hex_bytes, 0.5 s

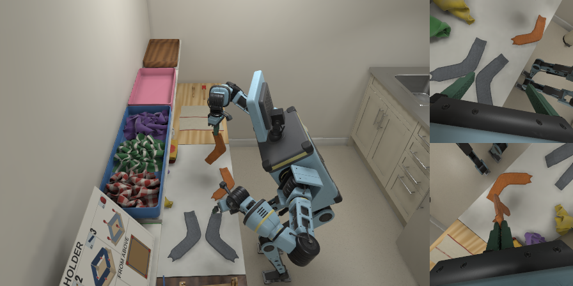R 25 1030 1393, 1 100 0, -44 0 -90, 4. L 72 1137 954, -19 86 47, 92 -1 39, 110. Base. Camera 1348, 1 62 78, 100 -2 0

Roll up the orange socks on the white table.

8008008007FE7FE7DEFEC800800800800800800000800800800
